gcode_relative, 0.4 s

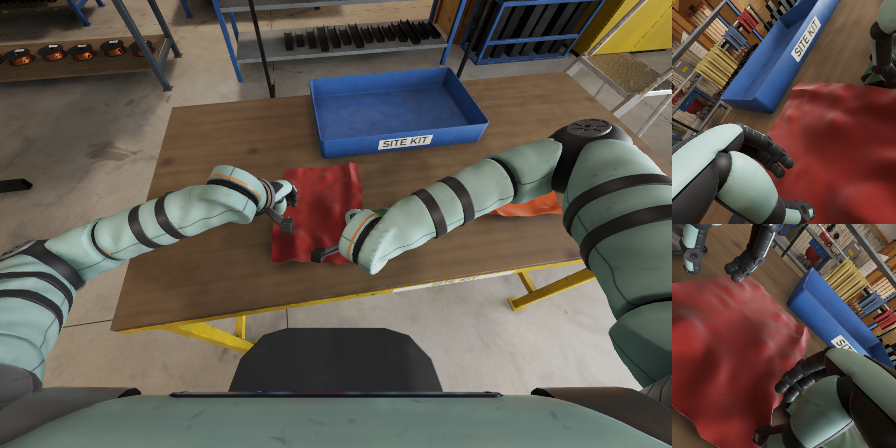R 362 -34 61, 0 1 -100, 100 -1 0, 36, tips 13 15 104, 17 63 105, 4 63 105. L 418 108 82, 0 -3 -100, -96 28 -1, 36, tips 13 -15 105, 18 -63 105, 4 -64 105. Base. Head 0 55. Camera 98 1 558, 52 0 -86, 0 -100 0

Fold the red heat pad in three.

T1 G91 G1 X-1.7 Y1.6 Z-5.8 A0.3 B-0.3 C0.7 S35.8
T2 G91 G1 X-43.1 Y9.4 Z-20.0 A-0.3 B-0.4 C11.7 S36.4
